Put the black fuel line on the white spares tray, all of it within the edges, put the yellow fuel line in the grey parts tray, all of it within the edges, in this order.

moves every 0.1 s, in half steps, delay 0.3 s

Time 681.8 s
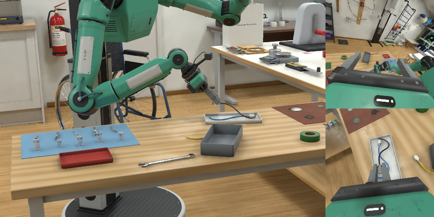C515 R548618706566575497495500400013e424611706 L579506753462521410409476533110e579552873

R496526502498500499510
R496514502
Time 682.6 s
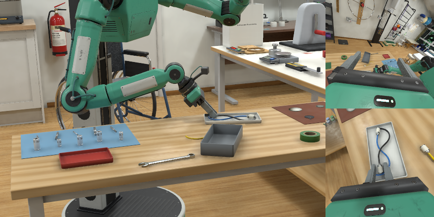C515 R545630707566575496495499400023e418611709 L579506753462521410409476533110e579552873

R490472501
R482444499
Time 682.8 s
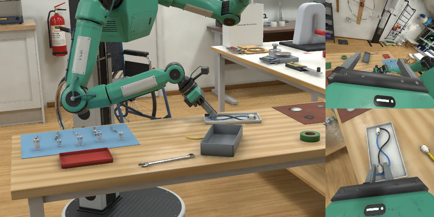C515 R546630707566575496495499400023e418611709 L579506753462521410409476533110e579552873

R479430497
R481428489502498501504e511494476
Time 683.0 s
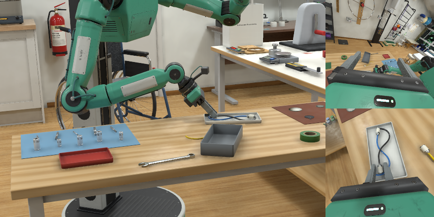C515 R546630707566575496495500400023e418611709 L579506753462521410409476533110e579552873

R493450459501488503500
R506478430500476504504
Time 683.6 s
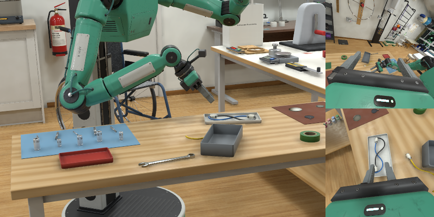C515 R543613696564577505508500400031e420603691 L579506753462521410409476533110e579552873

R515504426499476502500e528468454
R511502444499482502500
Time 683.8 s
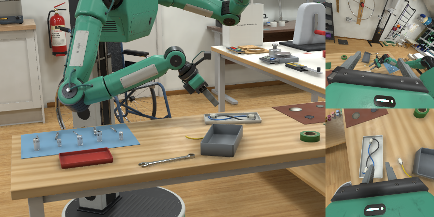C515 R545614685561578512519500402034e423598682 L579506752462521410409476533110e579552873

R504502472
R499500493500498500503
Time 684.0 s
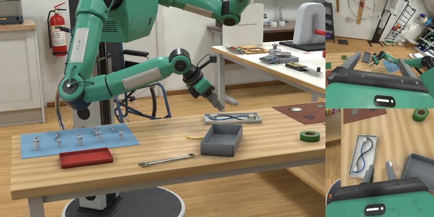C515 R547615678559579517527500404034e424596679 L579506752462521410409476533110e579552873

hold
hold
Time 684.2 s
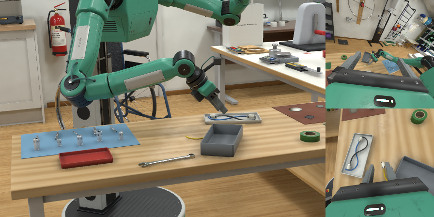C515 R548616670557579521535500406034e427593675 L579506752462521410409476533110e579552873

hold
R499498502
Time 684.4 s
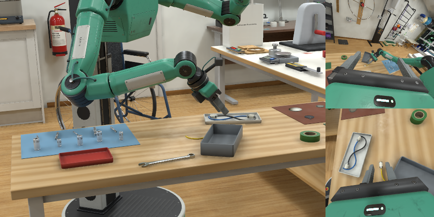C515 R548616670557579522536500407035e427593675 L579506752462521410409476533110e579552873

hold
hold
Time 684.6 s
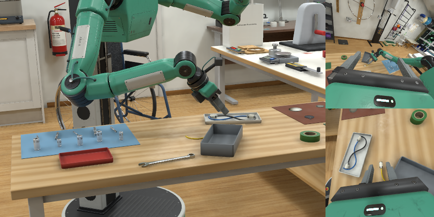C515 R548616670557579522536500407037e427593675 L579506752462521410409476533110e579552873

R508524507499504502500
R516550509499508502500
R517554510500508500500
R512546507
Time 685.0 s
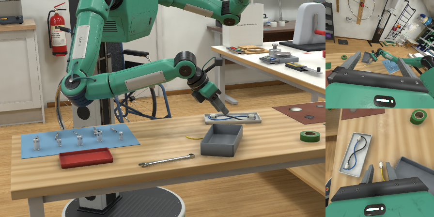C515 R548616670557579522535500407037e427593675 L579506752462521410409476533110e579552873

R509538505498502499500
R504530505
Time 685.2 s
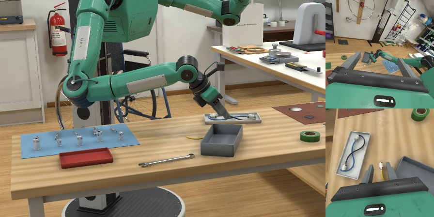C515 R551623671557580520532500405037e429596678 L579506752462521410409476533110e579552873

R501516503
hold
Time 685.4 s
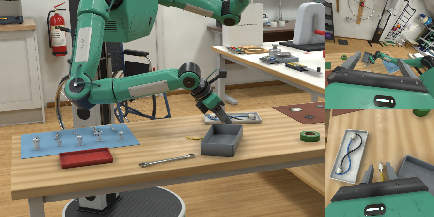C515 R552627671557580519531500405037e429597679 L579506752462521410409476533110e579552873

hold
R499498502500500500463
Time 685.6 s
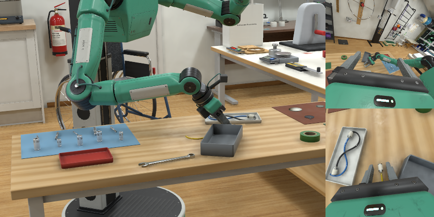C515 R553631672558580518531500405037e430598680 L579506752462521410409476533110e579552873

hold
hold
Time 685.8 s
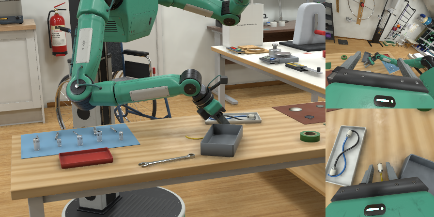C515 R553631672558580518531500405037e430598680 L579506752462521410409476533110e579552873

hold
R499492502
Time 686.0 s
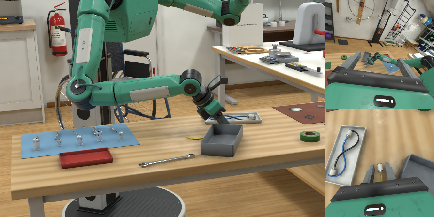C515 R553632672558580518531500405020e430598680 L579506753462521410409476533110e579552873

R499470502e508500498
R497444501500504500500
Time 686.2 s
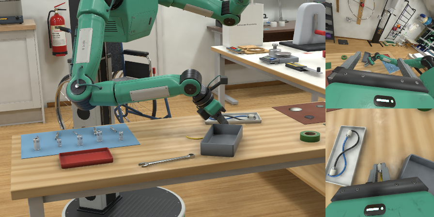C515 R553632672558580518531500405013e430598680 L579506753462521410409476533110e579552873

R494420499500512500500
R491404495500520500500
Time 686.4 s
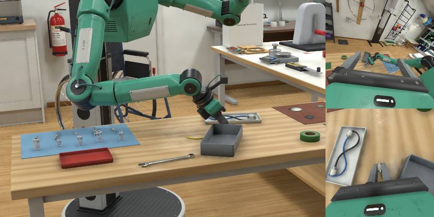C515 R553629672558579518531500405013e430598680 L579506752462521410409476533110e579552873

R491402488500526500500e512490486
R491412483500528500500e519492490
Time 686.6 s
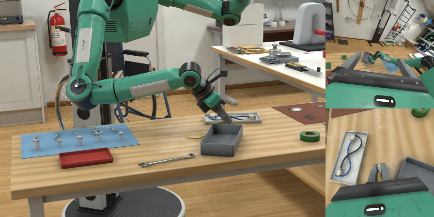C515 R553623672558580517528500404013e430597679 L579506752462521410409476533110e579552873

R493438480500528500500e517496494
R495464476500528500500e514500499
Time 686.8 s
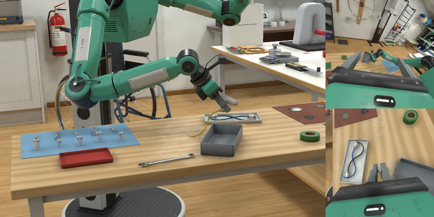C515 R552612671560579511519500402013e430596677 L579506752462521410409476533110e579552873

R496480475500530500500e514506508
R496486475500534500500
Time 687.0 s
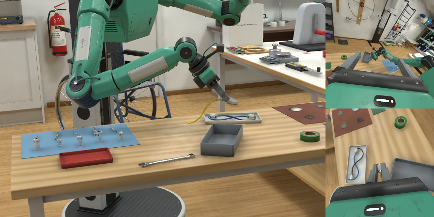C515 R551602668561579503505500400013e431595676 L579506753462521410409476533110e579552873

R496490475499538502500
R495494472499538502500
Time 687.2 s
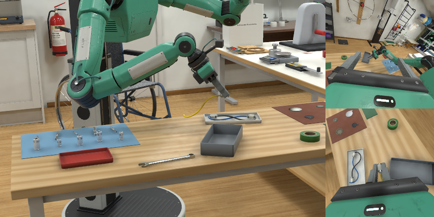C515 R551600665561579498497500400013e432595676 L579506752462521410409476533110e579552873

R495496469500538500500
R495496469500538500500
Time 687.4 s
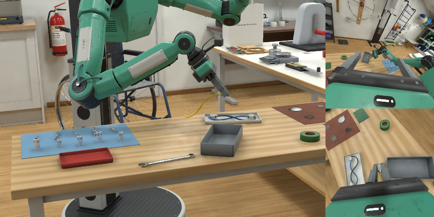C515 R550599662560580490483500401013e433596677 L579506752462521410409476533110e579552873

R494498467499538502500
R492498466499538502500e521502500
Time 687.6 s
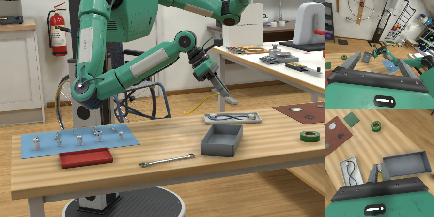C515 R550599659557580481469500405013e435597679 L579506753462521410409476533110e579552873

R493498468500538500500e510484478
R494498467498538499500e506470462
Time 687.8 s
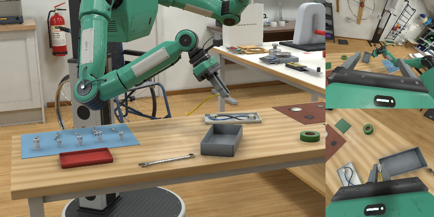C515 R549598655554580473455500411013e437598680 L579506752462521410409476533110e579552873

R492500466500538500500e507466460
R491500467500536500500e511464460
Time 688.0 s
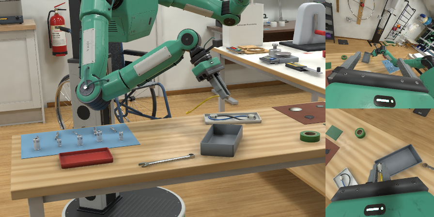C515 R549599651549580465442500418013e439599680 L579506753462521410409476533110e579552873

R491498467499536502500e517468466
R491496467500538500500e522468469
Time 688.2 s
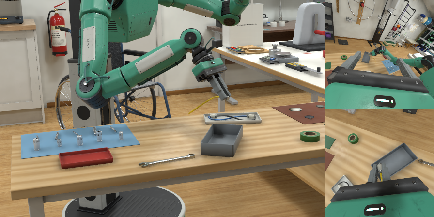C515 R548599647544579458431500428013e439595676 L579506753462521410409476533110e579552873

R492498470500538500500e522462466
R492498470500538500500e524460465
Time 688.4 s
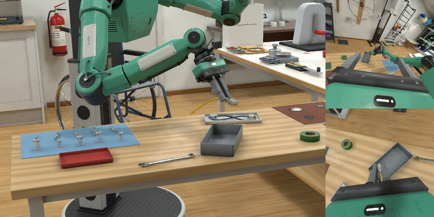C515 R547599643537579452421500438013e439591672 L579506752462521410409476533110e579552873

R490498469500538500500e526464471
R490498469502536501500e529470477
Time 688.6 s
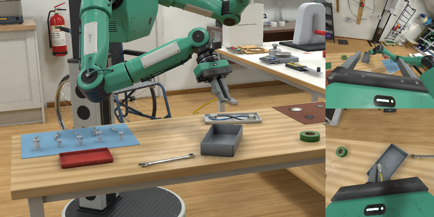C515 R546599640530579447413500451013e441588668 L579506752462521410409476533110e579552873

R491498472502536501500e532476484
R489498471500538500500e535478488
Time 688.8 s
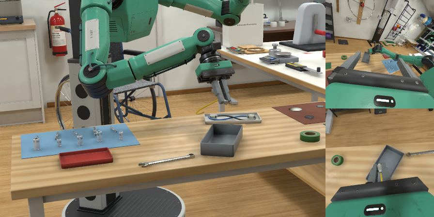C515 R546599636522579443406500465013e443583664 L579506752462521410409476533110e579552873

R489498471499538502500e535480490
R491498472499538502500e535478490
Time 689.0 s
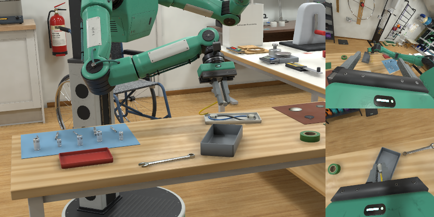C515 R545599632513580441402500478013e446580662 L579506752462521410409476533110e579552873

R493498473500538500500e536472486
R491498472500538500500e532466484
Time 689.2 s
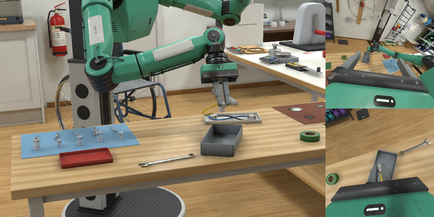C515 R543599629504580440400500493013e449578660 L579506752462521410409476533110e579552873

R490498473500536500500e532464484
R491496476500534500500e530466487
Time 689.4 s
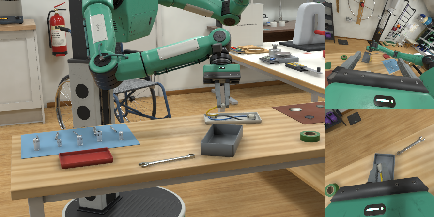C515 R542599625493579440401500511013e454573658 L579506752462521410409476533110e579552873

R494496487500522500500e522480494
hold
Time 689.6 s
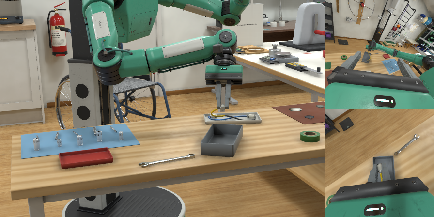C515 R542599621484579441403500526013e457569656 L579506752462521410409476533110e579552873

hold
hold
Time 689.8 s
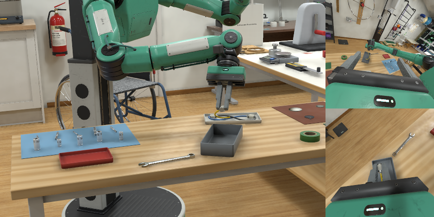C515 R541599619479579443406500534013e459567655 L579506752462521410409476533110e579552873

hold
hold
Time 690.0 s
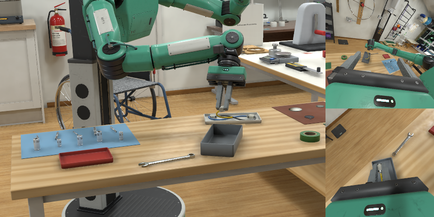C515 R541599619478579443406500535013e460566655 L579506752462521410409476533110e579552873

hold
hold
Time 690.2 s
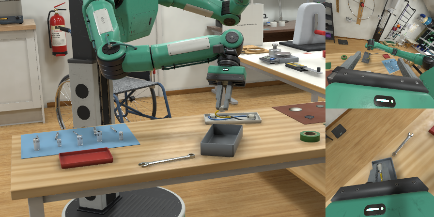C515 R541599619479579443406500535013e460566655 L579506752462521410409476533110e579552873

R496520500e501498498
R494542499e496494495
R493554496e497488494
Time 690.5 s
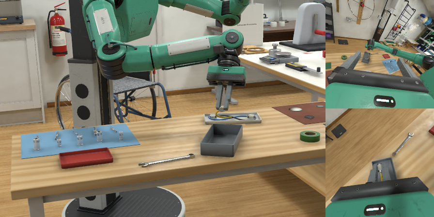C515 R541599619479579443406500535013e460566655 L579506752462521410409476533110e579552873

R493558496501502498500e499484493
R493556492e502482492
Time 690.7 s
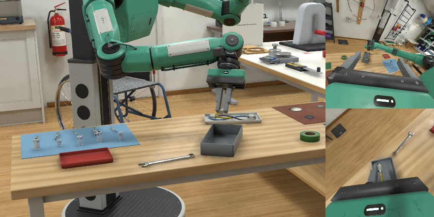C515 R540604619478579443406499535013e459566654 L579506753462521410409476533110e579552873

R495552485e508484493
R497548485e509496500
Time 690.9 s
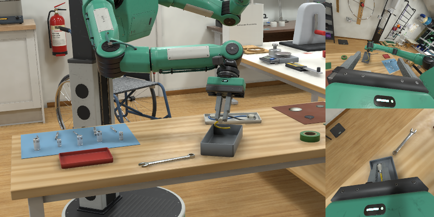C515 R540609618478579443406499535013e458565654 L579506752462521410409476533110e579552873

R497544489
R498540492
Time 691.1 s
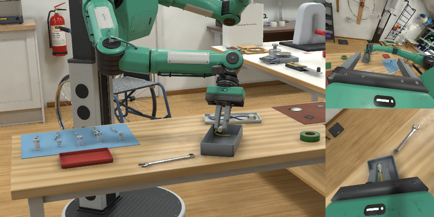C515 R539617616478579443407500536013e458562652 L579506752462521410409476533110e579552873

R499534495
R498528499
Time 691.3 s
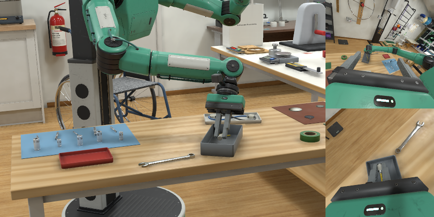C515 R539621615478580443407500535013e459562653 L579506752462521410409476533110e579552873

R499522502498500499510
R497510501
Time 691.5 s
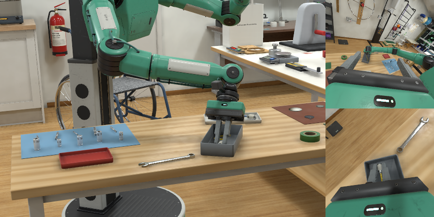C515 R539626614478580443406500535013e459564653 L579506752462521410409476533110e579552873

R499500502
R499500502
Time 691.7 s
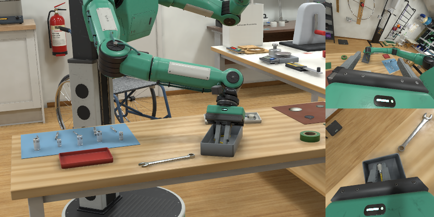C515 R539629614478579443406500535013e460565654 L579506752462521410409476533110e579552873

hold
hold
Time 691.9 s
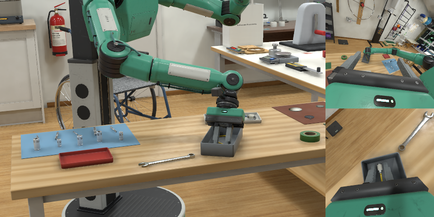C515 R539630614479579443406500535023e460565655 L579506753462521410409476533110e579552873

R502474508
R504448516
R506430522e503464483
R507424527500500500527e508458482
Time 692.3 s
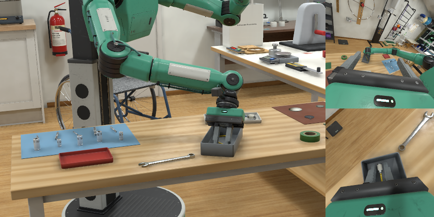C515 R539629614478579443406500535023e460565654 L579506753462521410409476533110e579552873

R512420535497500501500e515460486
R517422547495500501540e526452487
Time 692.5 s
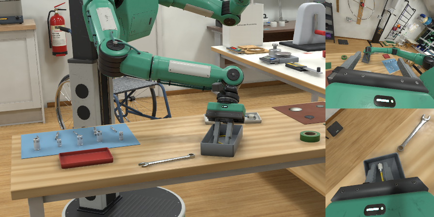C515 R540625615479579443406500535023e460564654 L579506752462521410409476533110e579552873

R519424555493500505539e536444489
R519428559490500506540e548442493
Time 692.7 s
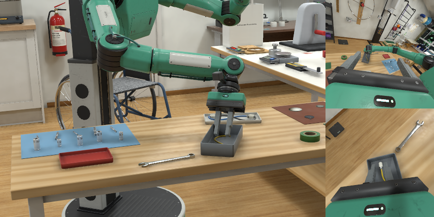C515 R541617618479579443406501535031e460559651 L579506752462521410409476533110e579552873

R518440554491500504500e543450497
R512454539e534466501
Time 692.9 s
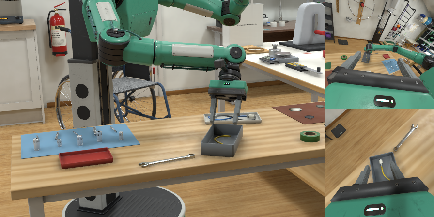C515 R543608623479578441406501535070e462554650 L579506752462521410409476533110e579552873

R504476521497502501500e521484503
R501492507
